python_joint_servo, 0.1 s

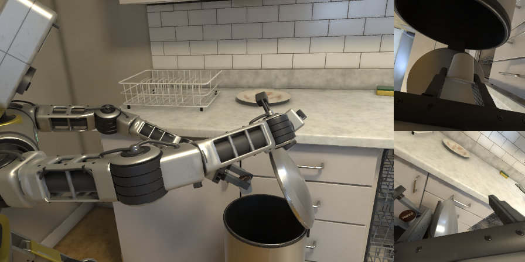R joints 102 49 -103 53 -24 47 -108, 684 -305 1009, 67 65 -37, 69 -36 63, 110. L joints 85 -14 -113 41 -120 7 -133, 640 -218 832, 61 -69 -39, 74 67 -3, 48. Torso joints 280. Camera 129 -885 1322, 43 83 -36, 87 -48 -5
right.servo_j([1.783, 0.856, -1.797, 0.918, -0.417, 0.812, -1.881])
right.gripper.move(0.110)
left.servo_j([1.479, -0.237, -1.972, 0.716, -2.094, 0.124, -2.325])
left.gripper.move(0.048)
torso.move(0.280)

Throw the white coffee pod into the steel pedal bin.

right.servo_j([1.783, 0.857, -1.797, 0.921, -0.417, 0.811, -1.882])
left.servo_j([1.385, -0.342, -1.946, 0.570, -2.179, 0.097, -2.328])
left.gripper.move(0.043)
